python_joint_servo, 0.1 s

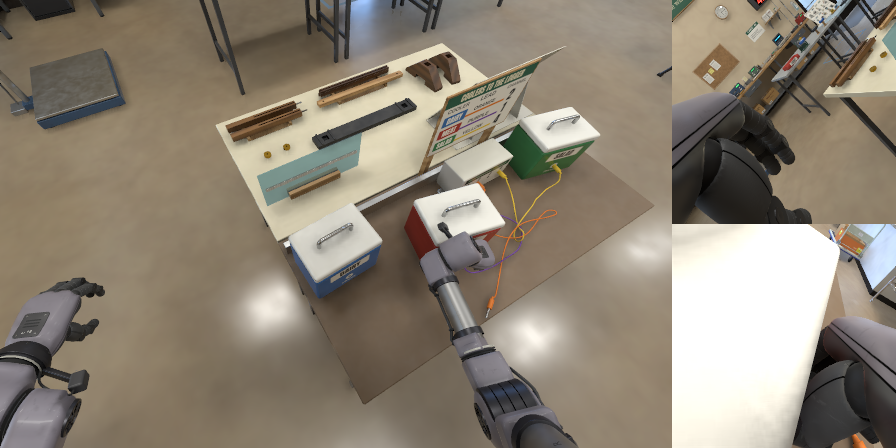R joints 10 12 74 -25 -77 93, 469 -471 840, 11 1 -99, 5 -100 0, 5, tips 12 39 124, 22 60 126, 5 57 125, -12 43 56, -28 40 51. L joints -12 46 126 20 -50 20, 488 393 1074, 38 8 -92, -92 17 -36, 40, tips 15 -19 124, 23 -75 126, 5 -74 125, -13 -75 122, -34 -75 110. Torso joints 563. Base. Head -15 60. Camera 223 -18 1659, 48 -13 -87, -26 -97 0
right.servo_j([0.170, 0.207, 1.288, -0.445, -1.336, 1.618])
right.gripper.move(0.005)
right.move_thumb(0.012, 0.039, 0.124)
right.move_index(0.022, 0.060, 0.126)
right.move_middle(0.005, 0.057, 0.125)
right.move_ring(-0.012, 0.043, 0.056)
right.move_little(-0.028, 0.040, 0.051)
left.servo_j([-0.214, 0.796, 2.194, 0.349, -0.865, 0.356])
left.gripper.move(0.040)
left.move_thumb(0.015, -0.019, 0.124)
left.move_index(0.023, -0.075, 0.126)
left.move_middle(0.005, -0.074, 0.125)
left.move_ring(-0.013, -0.075, 0.122)
left.move_little(-0.034, -0.075, 0.110)
torso.move(0.563)
base.move(0.000, 0.000, 0.000)
head.move(-0.261, 1.048)

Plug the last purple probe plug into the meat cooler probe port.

right.servo_j([0.192, 0.200, 1.271, -0.449, -1.322, 1.619])
right.gripper.move(0.000)
right.move_thumb(0.021, 0.077, 0.102)
right.move_index(0.020, 0.039, 0.116)
right.move_middle(0.005, 0.037, 0.114)
right.move_ring(-0.012, 0.044, 0.056)
right.move_little(-0.027, 0.040, 0.051)
left.servo_j([-0.202, 0.792, 2.189, 0.356, -0.869, 0.346])
left.move_index(0.023, -0.074, 0.126)
left.move_ring(-0.014, -0.074, 0.122)
